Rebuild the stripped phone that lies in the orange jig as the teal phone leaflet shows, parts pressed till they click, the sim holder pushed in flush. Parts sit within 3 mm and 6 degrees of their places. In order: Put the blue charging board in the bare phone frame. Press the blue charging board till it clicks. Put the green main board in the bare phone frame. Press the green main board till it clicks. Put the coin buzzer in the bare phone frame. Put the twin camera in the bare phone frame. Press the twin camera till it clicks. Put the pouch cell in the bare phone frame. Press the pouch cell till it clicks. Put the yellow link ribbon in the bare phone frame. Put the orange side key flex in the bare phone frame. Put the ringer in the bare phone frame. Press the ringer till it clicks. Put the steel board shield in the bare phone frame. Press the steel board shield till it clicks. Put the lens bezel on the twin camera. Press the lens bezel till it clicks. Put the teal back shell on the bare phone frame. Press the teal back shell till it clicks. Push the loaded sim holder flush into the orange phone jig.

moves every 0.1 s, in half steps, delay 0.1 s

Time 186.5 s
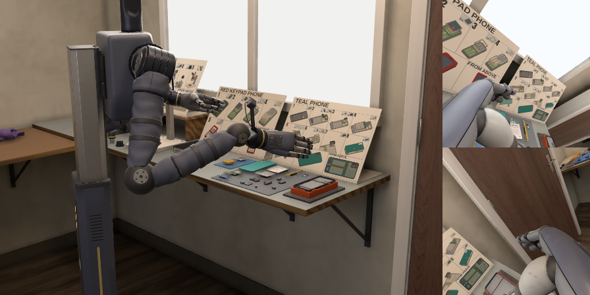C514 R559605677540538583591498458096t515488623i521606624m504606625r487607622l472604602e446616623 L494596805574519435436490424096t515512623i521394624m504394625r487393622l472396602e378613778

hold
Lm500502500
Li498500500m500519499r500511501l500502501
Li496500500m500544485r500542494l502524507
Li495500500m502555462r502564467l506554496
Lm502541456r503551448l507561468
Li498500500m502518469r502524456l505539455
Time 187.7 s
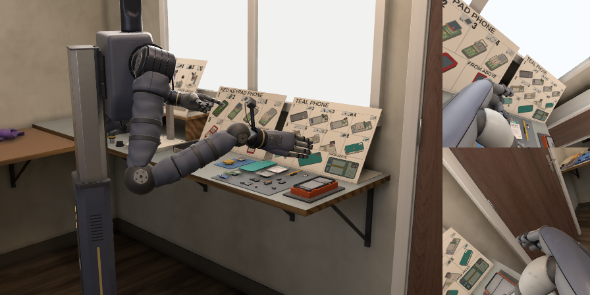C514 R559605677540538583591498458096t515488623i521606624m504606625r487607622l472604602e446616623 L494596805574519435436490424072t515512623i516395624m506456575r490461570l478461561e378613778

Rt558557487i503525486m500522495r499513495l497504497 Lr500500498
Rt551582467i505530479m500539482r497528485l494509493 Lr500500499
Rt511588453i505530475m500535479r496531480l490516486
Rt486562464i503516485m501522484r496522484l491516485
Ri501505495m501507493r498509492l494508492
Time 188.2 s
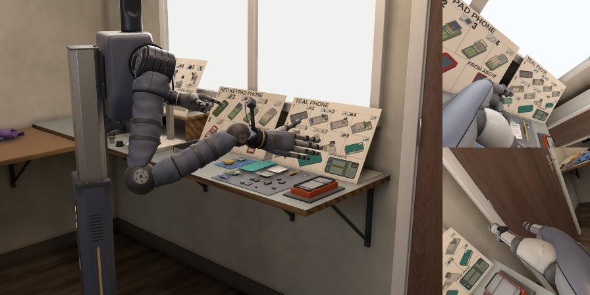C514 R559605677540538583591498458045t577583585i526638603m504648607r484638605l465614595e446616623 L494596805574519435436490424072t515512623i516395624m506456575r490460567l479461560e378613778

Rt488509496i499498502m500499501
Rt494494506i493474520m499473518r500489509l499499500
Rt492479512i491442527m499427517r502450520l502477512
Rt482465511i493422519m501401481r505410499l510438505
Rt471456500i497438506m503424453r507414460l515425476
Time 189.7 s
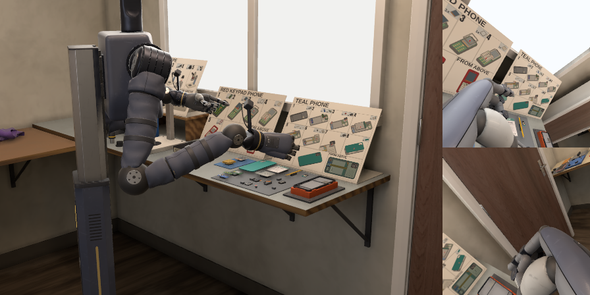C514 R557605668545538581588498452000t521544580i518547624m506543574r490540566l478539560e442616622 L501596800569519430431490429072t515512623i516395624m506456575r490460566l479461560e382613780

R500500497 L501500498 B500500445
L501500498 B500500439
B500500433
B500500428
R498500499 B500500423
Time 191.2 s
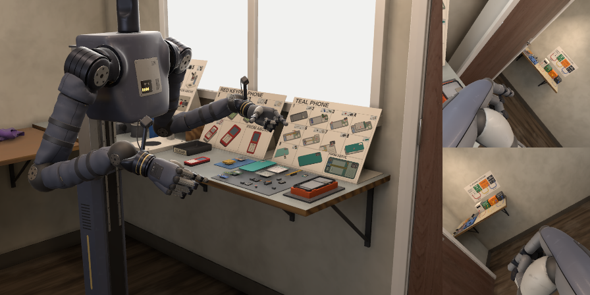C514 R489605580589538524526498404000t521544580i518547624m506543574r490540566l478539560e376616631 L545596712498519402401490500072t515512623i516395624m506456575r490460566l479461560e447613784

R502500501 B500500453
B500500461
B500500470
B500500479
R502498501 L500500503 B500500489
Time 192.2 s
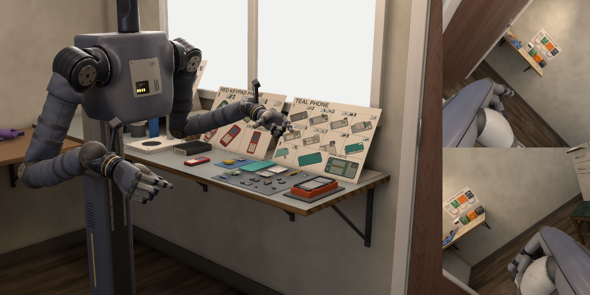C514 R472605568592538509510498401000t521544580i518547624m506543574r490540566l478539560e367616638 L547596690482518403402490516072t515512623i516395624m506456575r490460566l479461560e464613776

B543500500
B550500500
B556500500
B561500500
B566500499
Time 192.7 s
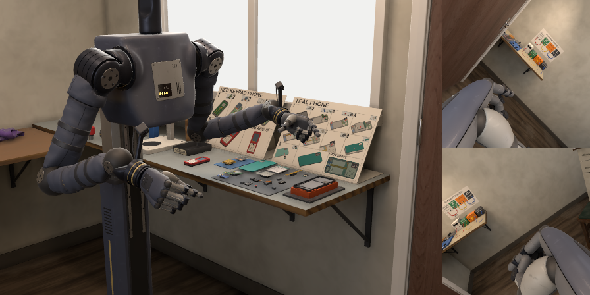C514 R492605552592538509510498401000t521544580i518547624m506543574r490540566l478539560e385616623 L568596673482519403402490516072t515512623i516395624m506456575r490460566l479461560e483613760

B569500499
B570500499
B570500500
B570500500
B568500499
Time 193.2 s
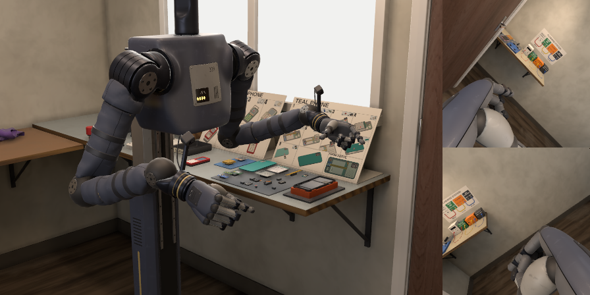C514 R521605528592538509510498401000t521544580i518547624m506543574r490540566l478539560e414616600 L597596649482519403402490517072t515512623i516395624m506456575r490460566l479461560e512613737

B564500499
B560500500
B554500500
B548500499
B541500499
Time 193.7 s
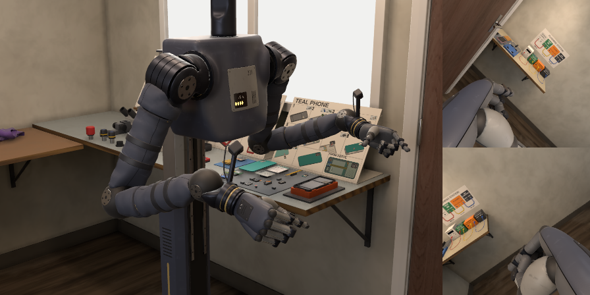C514 R546605507592538508510498401000t521544580i518547624m506543574r490540566l478539560e439616578 L622597628482519404402489517072t515512623i516395624m506456575r490460566l479461560e538613716

B533500500
B524500500
B515500500
hold
B501500504
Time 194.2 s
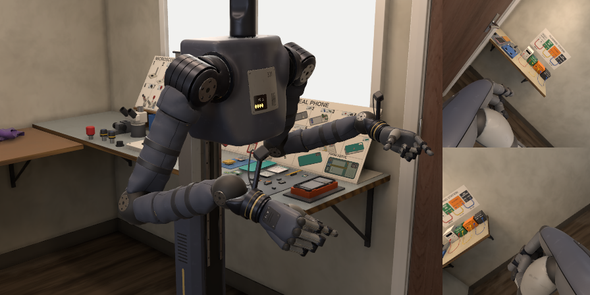C514 R557605498592538508510498401000t521544580i518547624m506543574r490540566l478539560e452616568 L633597619481519404402489517072t515512623i516395624m506456575r490460566l479461560e550613705

B499500510
B500500518
B500500525
R504500501 B500500531
B500500537
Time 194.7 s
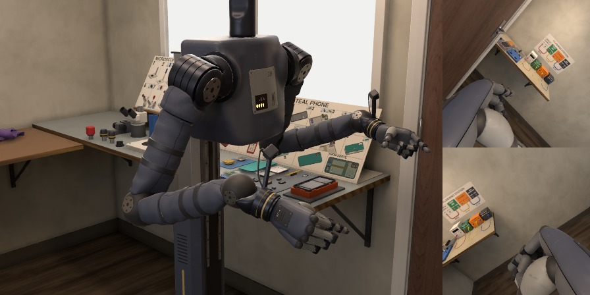C514 R564605501591538514516498401000t521544580i518547624m506543574r490540566l478539560e455616566 L633596626487519403401490511072t515512623i516395624m506456575r490460566l479461560e547613707

L498498503 B500500544
B500500550
B500500556
R503500500 L502500501 B500500561
B500500566
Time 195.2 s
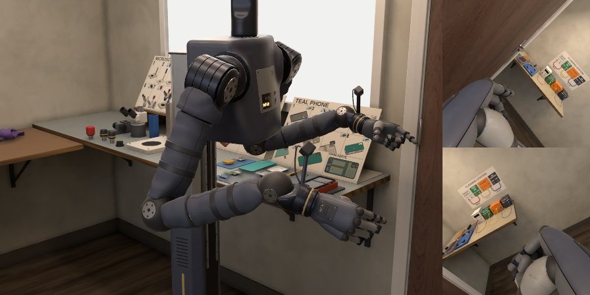C514 R587605514588538530533498406000t521544580i518547624m506543574r490540566l478539560e467616558 L632596649505519402401490493072t515512623i516395624m506456575r490460566l479461560e534613713

B500500570
B500500573
B500500577
B500500580
B500500582
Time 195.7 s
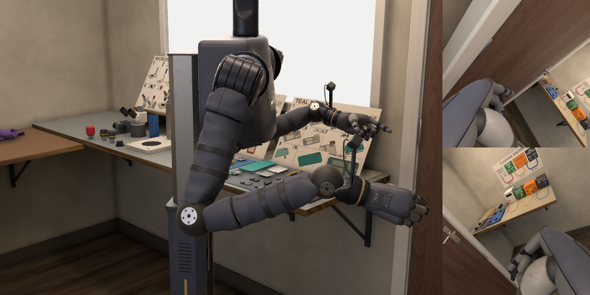C514 R616605539576538553558498418000t521544580i518547624m506543574r490540566l478539560e489617550 L623596682531519407406490466072t515512623i516395624m506456575r490460566l479461560e511613717

L499500502 B500500583
R499500502 B500500585
B500500586
B500500586
B500500585
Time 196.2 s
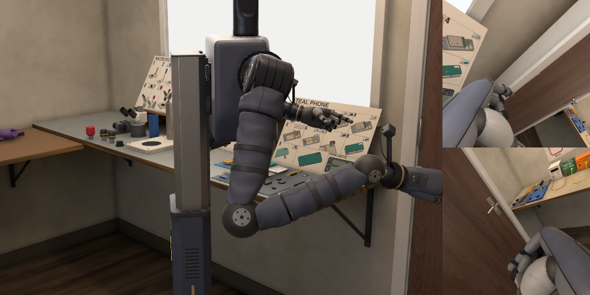C514 R640605578556538574580498440000t521544580i518547624m506543574r490540566l478539560e515617548 L601596716559519421421490439072t515512623i516395624m506456575r490460566l479461560e485613714

B500500583
B500500581
B500500579
B500500576
B500500572
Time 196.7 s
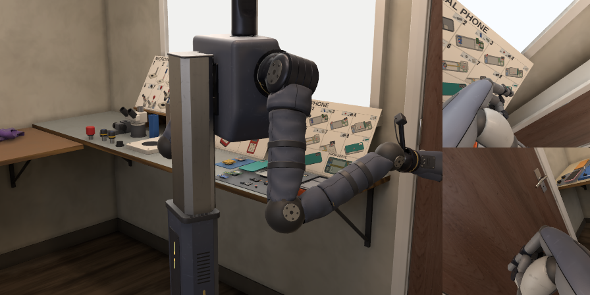C514 R650605620531538587594498467000t521544580i518547624m506543574r490540566l478539560e541617554 L572596740580519443444490418072t515512623i516395624m506456575r490460566l479461560e461613703

L501500498 B500500568
B500500563
R501500498 B500500558
B500500553
B500500547
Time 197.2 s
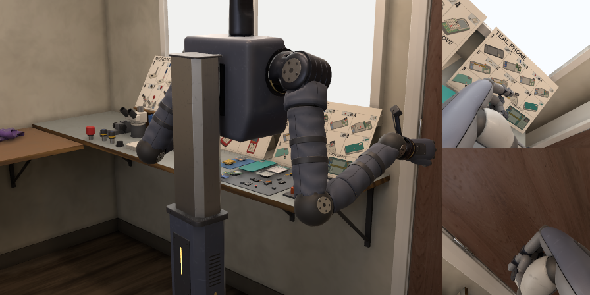C514 R649605651511538592599498489000t521544580i518547624m506543574r490540566l478539560e559617564 L547596751590519462463490408072t515512623i516395624m506456575r490460566l479461560e445613689

B500500540
B500500534
R500500497 L503500500 B500500528
B500500521
B500500513
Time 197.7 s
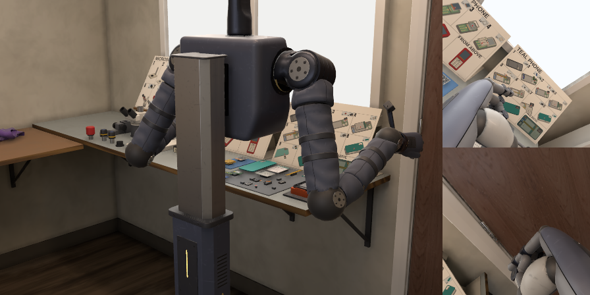C514 R645605672497538592600498504000t521544580i518547624m506543574r490540566l478539560e568617572 L528596755595519476477490403072t515512623i516395624m506456575r490460566l479461560e438613679

R501500498 B500500506
hold
hold
R491506506488480496500 L494514505505522514500t500498500i500501500
R478512514474460488500 L487530511510544527500t500490501i500509501
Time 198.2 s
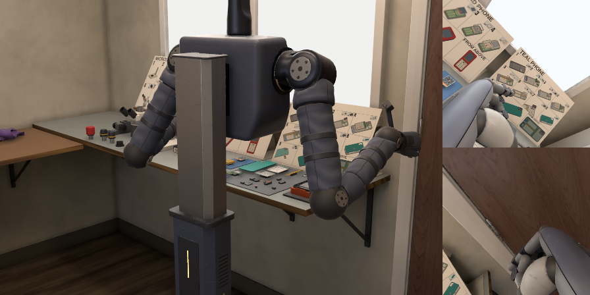C514 R644605674494539592600498507000t521544580i518547624m506543574r490540566l478539560e570616573 L526597755595520476478490403072t515512623i516395624m506456575r490460566l479461560e437613677

R466520522464442481500 L481544516519564536500t500487501i500512501
R458528527460432473500 L478552516526576539500t500487499i499516496e473452636
R456532527463426466500 L478556516535582538500t500488493i500514489
R455538524467426461500e619412500 L479558512540582534500t500487485i500514483
R454540523473426456500e590440523 L479562509544582527500t500489484i501510487
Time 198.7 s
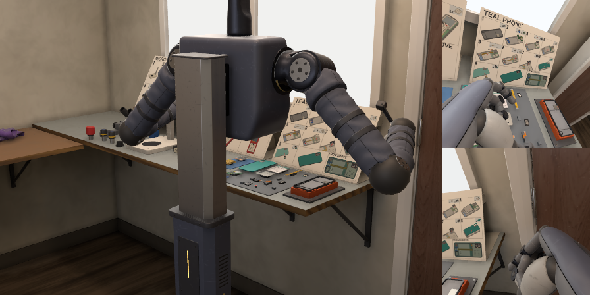C514 R632613679463571560577487563000t521544580i518547624m506543574r490540566l478539560e602595559 L520611757552557436425493434042t515493620i515417617m506456575r490460566l479461560e428602708

R449542522481426451500e563468536 L478564506549582521500t501489489i501510493
R446542523490426449500e542492541 L478564504552580513500t501488495i501510499
R445544522498424449500e525510543 L474564501552580503500i501512500
R445550522506424450500 L473566500554582494500t501490499i501511500
R446552520514428451500 L471570499551582488500i501505500
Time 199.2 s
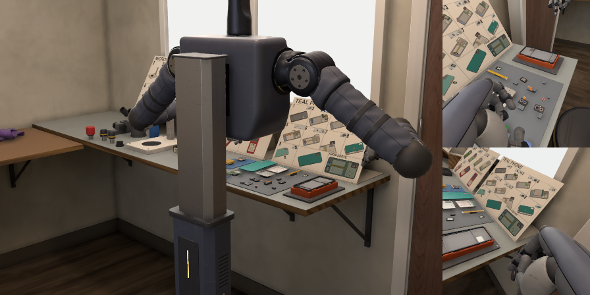C514 R619626684472592527510475596000t521544580i518547624m506543574r490540566l478539560e618588568 L511630759497588453400497501016t516476606i517434608m506457575r490460566l479461560e433594728

R452548515518438459500 L470574498549582481500t501495500i501504500
R465538511517452470500 L468574499543580475500t500496501i500501500
R481522506512472484500 L471566499534568473500t500500499i501508497m500500499r500500498l500500499
L478554499525552476500t500501500i500501500m501500500r500500499
R500500500 L487532501513530485500t501498498i501503498
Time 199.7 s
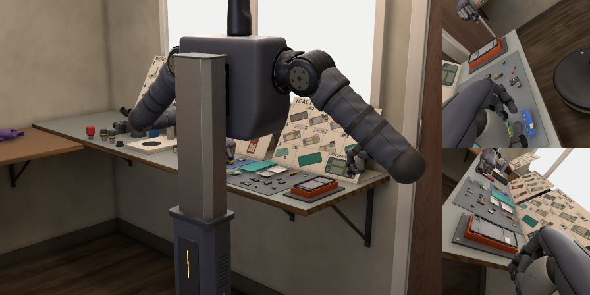C514 R610636687487594530461467586000t521544580i518547624m506543574r490540566l478539560e617594575 L503649761498600494424502565005t517469606i518441607m506457574r490460566l479461559e434595728

Lt502488495i502509495m500500498r500499498l500500498
Lt500498500i500501500m499500500r500500501l500500501
Lt500501502i499496503r500500501l500500501
L500502500t499504503i498493504
L501520498502500501500
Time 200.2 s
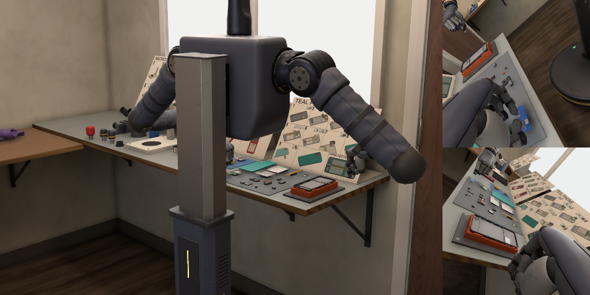C514 R610636687487594530462467586000t521544580i518547624m506543574r490540566l478539560e617594575 L502652761502600498430503571002t518466606i519442607m506457574r490460566l479461559e433595727

L501538496
L500534497
L500520500
hold
L500502500
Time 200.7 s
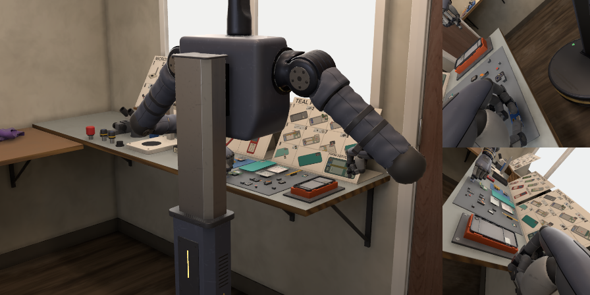C514 R610636687487594530462467586000t521544580i518547624m506543574r490540566l478539560e617594575 L502659760502600498430502571003t518466606i518440608m506457574r490460566l479461560e435597725

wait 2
Lt500495500i501505500
hold
Li501505500
Li500505500
Lt500499500i500505499
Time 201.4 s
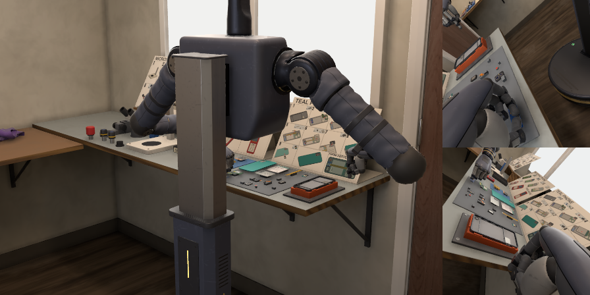C514 R610636687487594530462467586000t521544580i518547624m506543574r490540566l478539560e617594575 L502659760502600499430502571000t518462606i519445608m506457574r490460566l479461560e435598725

Lt500504500i500501500
Lt500499499i501504498m500500499r500500499l500500499
L500502500t500498498i501504498m500500497r500500497l501500497
hold
Lm501500497r500500497l501500497
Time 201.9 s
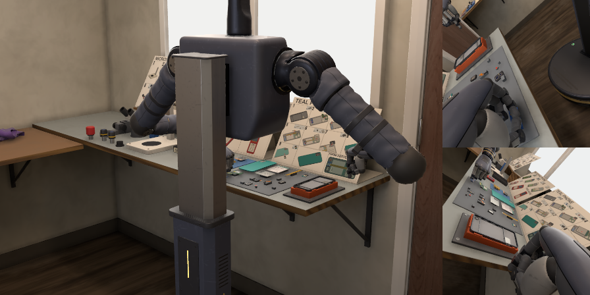C514 R610636687487594530462467586000t521544580i518547624m506543574r490540566l478539560e617594575 L502659760502600499430502571000t518462606i520450607m506457572r490460564l479461558e435598725

Lt500498499m501500497r500500497l500500498
Li500502499m500500497l500499498
Lm500500497r500499498l500499498
Lm500499498
Lr500499499
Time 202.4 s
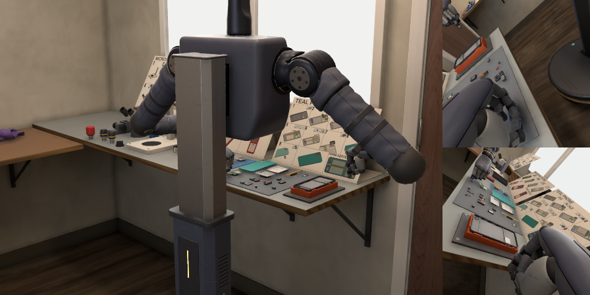C514 R610636687487594530462467586000t521544580i518547624m506543574r490540566l478539560e617594575 L502659761502600499430502571000t517461605i519450607m507457567r490460560l479460554e435598725

Lm500499499r499499499
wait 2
Li500501499m500500501
Lt500501500i499497500m500501503r500500502l500500502
Lt500504501i499492501m500501505r501502504l500500503
Lt500505501i499491501m499499504l500501503
Lm499499504r500501503l500500503
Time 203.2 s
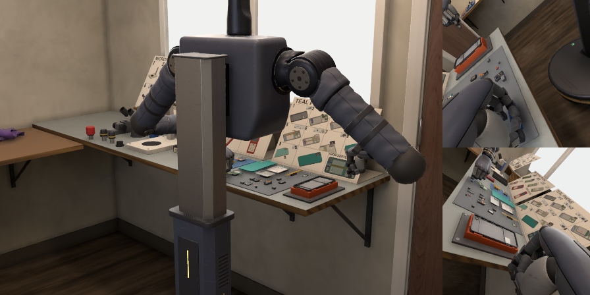C514 R610636687487594530462467586000t521544580i518547624m506543574r490540566l478539560e617594575 L503659760502600499430502571000t517462605i519447607m507457569r490459561l478460556e435598725

Lt500503501m500500502r500500502
Lt500502501m500501503l500500502
Lt500502501r500500502
L500490500r500499501l501501501
L500474500
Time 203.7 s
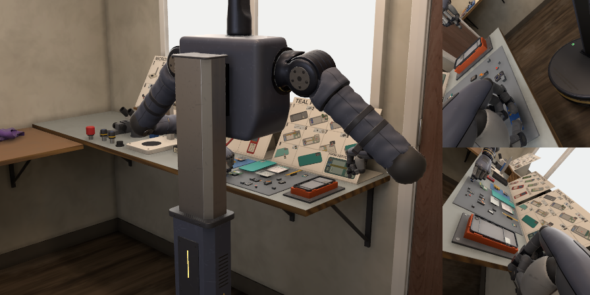C514 R610636687487594530462467586000t521544580i518547624m506543574r490540566l478539560e617594575 L503659760502600499430502571003t517466606i518440608m506457574r490460565l478460559e435598725

L500470500
L500482500499500502500t500499500
hold
L500500500
hold
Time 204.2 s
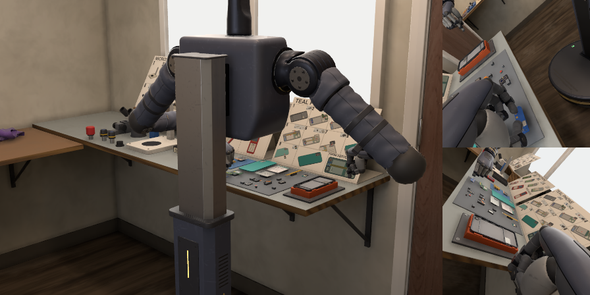C514 R610636687487594530462467586000t521544580i518547624m506543574r490540566l478539560e617594575 L503654760501600498430502571004t517467607i518440608m506457574r490460566l479461560e434596726

L499508502
L496520505500504500500
L496524505
L499518502
L500510500
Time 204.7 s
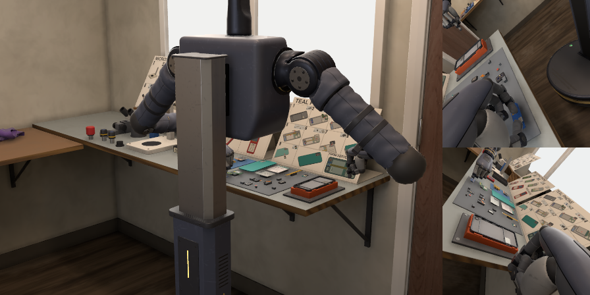C514 R610636687487594530462467586000t521544580i518547624m506543574r490540566l478539560e617594575 L502658761501600498431502573003t517466607i518440608m506457574r490460566l479461560e435597727

hold
hold
hold
Lt500496500i500505500
hold
Li500505500
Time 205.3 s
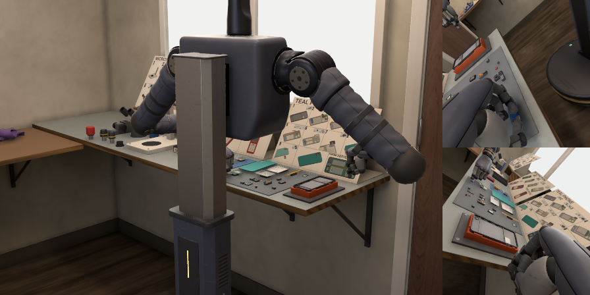C514 R610636687487594530462467586000t521544580i518547624m506543574r490540566l478539560e617594575 L502659761501600498431502573003t517466607i518440608m506457574r490460566l479461560e436597726

Lt500498499i501505499
Lt500501499i500502499
Lt501499498i501503498m500500497r500500498l500500498
L500502500t501498498i501503498r500500497
Lm500500497l500500497
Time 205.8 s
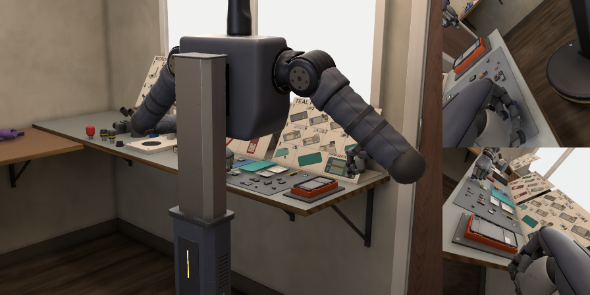C514 R610636687487594530462467586000t521544580i518547624m506543574r490540566l478539560e617594575 L502659761501600498431502573000t517463606i519446608m506457574r490460566l479461559e436597726

Lt500496501i500502501m500500502r500500502l500500502
L500500500l500500502
Lt499497501
Lt500501500
L500500500t500500499
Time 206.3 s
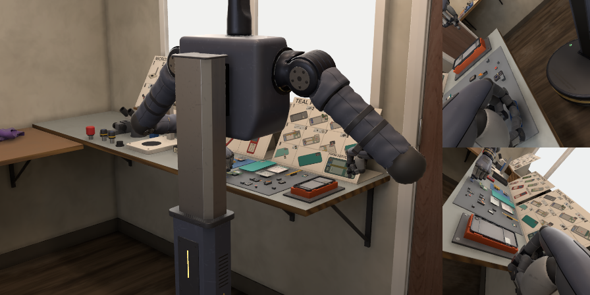C514 R610636687487594530462467586000t521544580i518547624m506543574r490540566l478539560e617594575 L502659761501600498431502573000t518460607i519448608m506457574r491460566l479461559e436597726

Lt500502500i499498500
Lt500504500i499493500
Lt500505500i499491500
hold
hold
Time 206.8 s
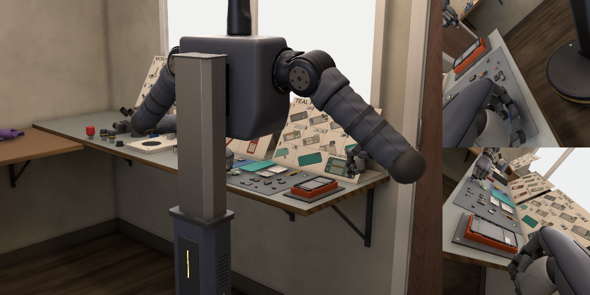C514 R610636687487594530462467586000t521544580i518547624m506543574r490540566l478539560e617594575 L502659761501600498431502573000t518464606i519443608m506457574r490460566l479461559e436597726

L500494500
L500478500
L500468500
L500478500
hold
